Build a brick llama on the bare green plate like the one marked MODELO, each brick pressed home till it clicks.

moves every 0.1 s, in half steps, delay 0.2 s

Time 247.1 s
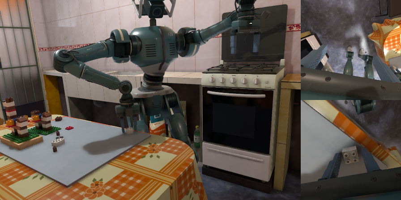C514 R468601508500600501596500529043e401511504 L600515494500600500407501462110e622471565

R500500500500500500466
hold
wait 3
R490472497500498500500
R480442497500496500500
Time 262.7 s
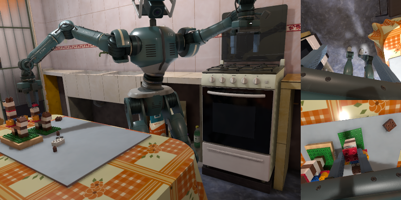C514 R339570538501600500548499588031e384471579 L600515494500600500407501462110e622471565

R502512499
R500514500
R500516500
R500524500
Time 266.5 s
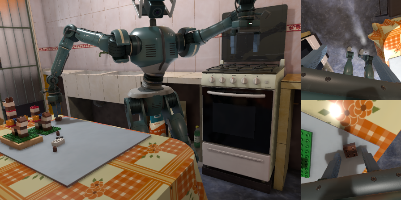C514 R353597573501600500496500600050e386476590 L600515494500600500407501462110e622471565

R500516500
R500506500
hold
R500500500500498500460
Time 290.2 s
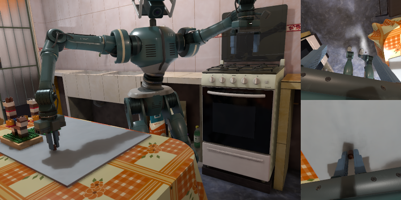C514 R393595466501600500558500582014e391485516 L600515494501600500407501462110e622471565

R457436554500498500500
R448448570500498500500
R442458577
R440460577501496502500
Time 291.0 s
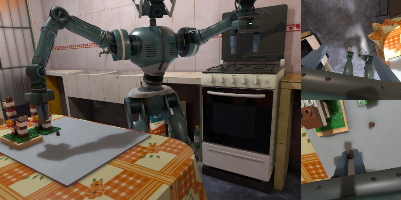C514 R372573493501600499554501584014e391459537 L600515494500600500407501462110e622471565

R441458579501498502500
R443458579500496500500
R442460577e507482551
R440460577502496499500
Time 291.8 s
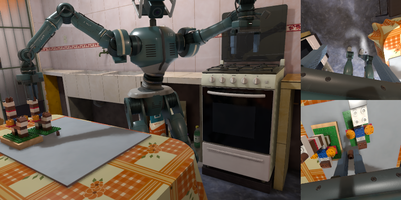C514 R347555526501600499550501587014e392452563 L600515494500600500407501462110e622471565

R469504540
R481520523
R491520510
hold
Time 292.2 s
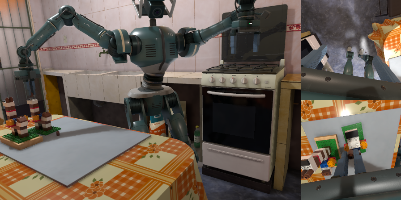C514 R340555535501600498549501587014e390455568 L600515494500600500407501462110e622471565

R500500500
hold
hold
R499504498
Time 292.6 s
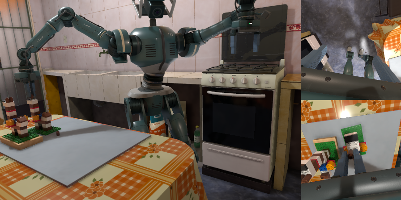C514 R340556536501600499549501587014e390456568 L600515494500600500407501462110e622471565

R500510500
R502514499
R502512499
R500510500
R500512500
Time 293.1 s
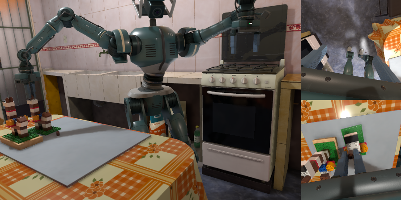C514 R340558535501600499549501587014e389456568 L600515494500600500407501462110e622471565

R500516500
R500520500
R500522500
hold
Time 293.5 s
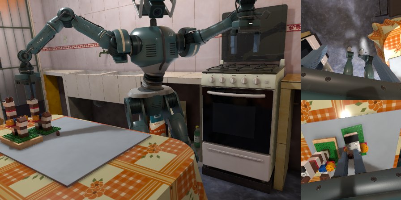C514 R340558535500600498549501587014e389457567 L601515494500600500407500462110e622471565

hold
R500514500
R500506500
R500498500
R500492500
R501490502
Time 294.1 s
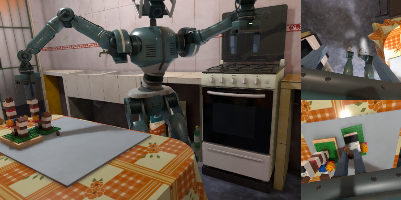C514 R340558535501600499549501587014e389457568 L600515494500600500407501462110e622471565

hold
hold
R499500498
hold
hold
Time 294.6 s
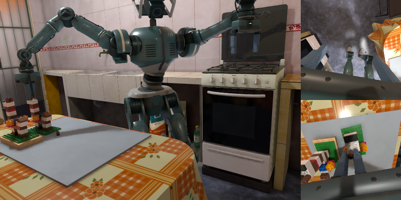C514 R340557536501600499549501587014e390456568 L600515494501600500407501462110e622471565

R500504500
R498506501
R498508501
R500510500
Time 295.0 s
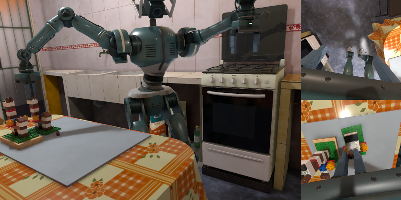C514 R340558535501600499549501587014e389456568 L600515494500600500407501462110e622471565

R500512500
R500514500
R502518499
R502522499
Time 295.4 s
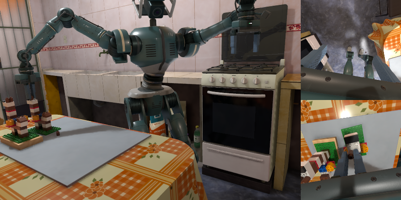C514 R340558535500600498549501587014e389457568 L601515494500600500407500462110e622471565

hold
hold
R502514499
R500506500
R500498500
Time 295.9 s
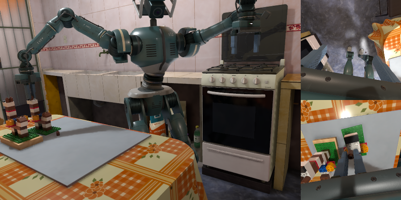C514 R340558535500600498549501587014e389457567 L601515494500600500407500462110e622471565

R500492500
R500490500
hold
hold
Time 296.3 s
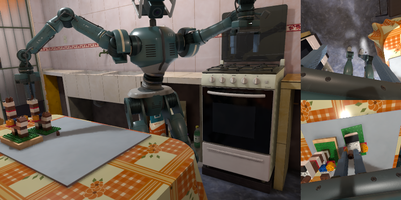C514 R340557535501600499549501587014e389456568 L600515494500600500407501462110e622471565

R500500500
hold
R500502500
R500506500
R500510500
R500512500
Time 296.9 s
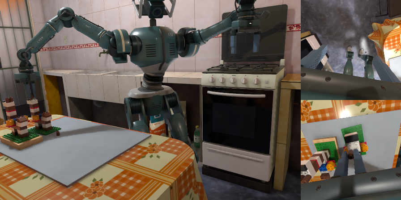C514 R340558535501600499549501587014e389456568 L600515494500600500407501462110e622471565

R500512500
R501514502
R501518502
R503522501
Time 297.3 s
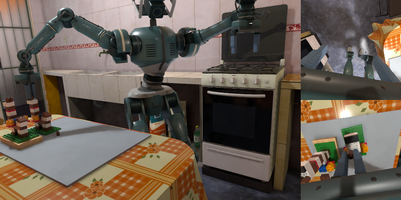C514 R340558535500600498549501587014e389457568 L601515494500600500407500462110e622471565

hold
hold
R501514502
R501506502
R501498502
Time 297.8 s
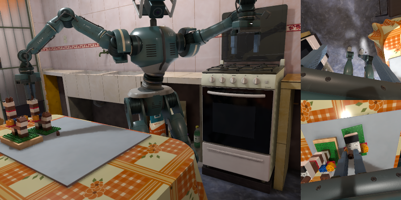C514 R340558535500600498549502587014e389457568 L601515494500600500407500462110e622471565

R501492502
R500490500
hold
hold
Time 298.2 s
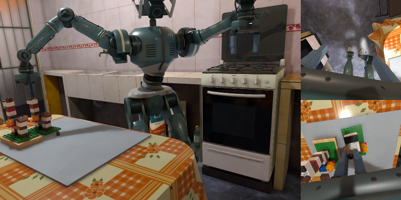C514 R340557536501600499549501587014e389456568 L600515494500600500407501462110e622471565

hold
R500502500
R500504500
R500508500
R500510500
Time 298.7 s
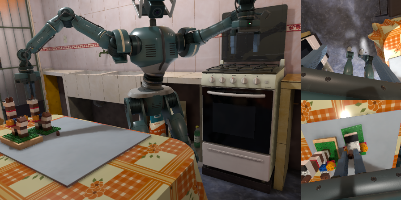C514 R340558535501600499549501587014e389456568 L600515494500600500407501462110e622471565

R500510500
R500510500
R500512500
R502514499
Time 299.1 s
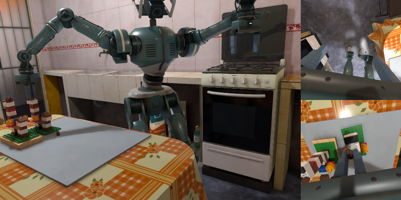C514 R340559535501600499549501587014e389457568 L600515494500600500407501462110e622471565

R502512499
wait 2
R502508499
R502502499500500500510
R502502499500500500508
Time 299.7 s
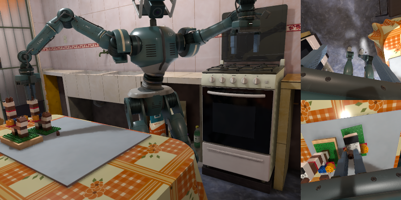C514 R340560535500600499549501587014e389457567 L601515494500600500407501462110e622471565

R498498501500500500500
hold
R500500500
hold
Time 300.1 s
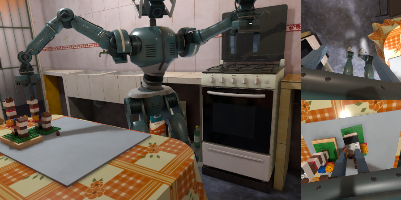C514 R340560535501600499549501587022e389457567 L600515494500600500407501462110e622471565

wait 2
R507474495500502500500
R517452489500506500511
R544470474500516500500
R567508458500526500500
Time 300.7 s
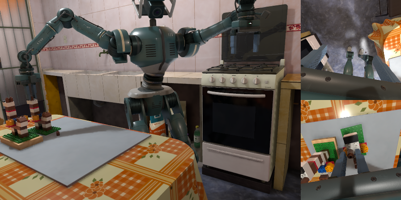C514 R341556535500600499550501587022e391454568 L600515494501600500407501462110e622471565

R575542451502532499500
R571562452502532499500
R567574456500532500500e495510427
R562578460500532500500e493520423
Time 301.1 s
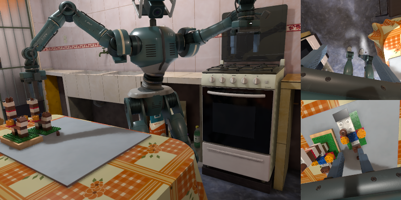C514 R354559526500600500566500575033e394450558 L600515494501600500407501462110e622471565

R559580464499532498500e491530422
R558582462499530498500e491538422
R555582465500528500500
R551580467500528500500
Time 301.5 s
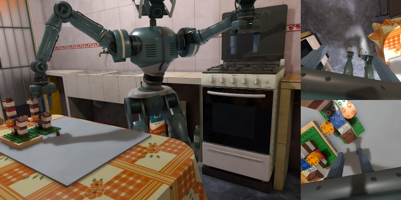C514 R368576518501600500582499558033e392456541 L600515494501600500407501462110e622471565

R536568477498520501500
R523552487498512501500
R510530494
R503510497500502500500
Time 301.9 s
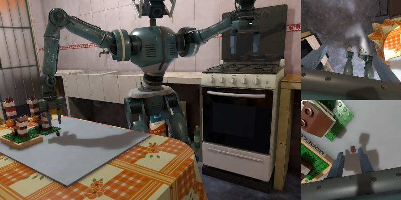C514 R377592512500600500590500543033e391466528 L600515494501600500407501462110e622471565

hold
hold
hold
hold
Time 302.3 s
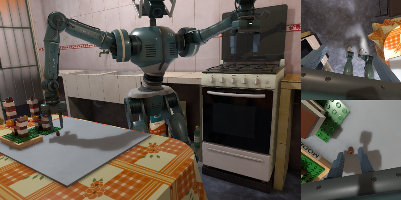C514 R378594512500600500591500541033e391467527 L600515494500600500407501462110e622471565

R498514501
R498528501
R499534503
R500528500
R500516500
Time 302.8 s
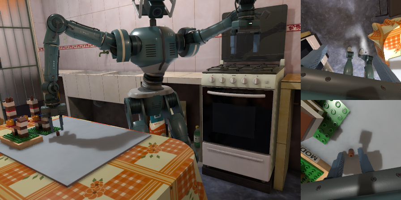C514 R377599512500600500591500541033e390471526 L600515494500600500407501462110e622471565

hold
R500500500
R500500500500500500467
hold
R500500500
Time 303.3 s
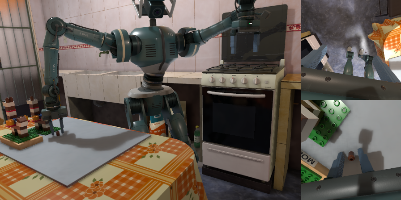C514 R377601512500600500591500542033e389473525 L600515494500600500407501462110e622471565

hold
hold
hold
hold
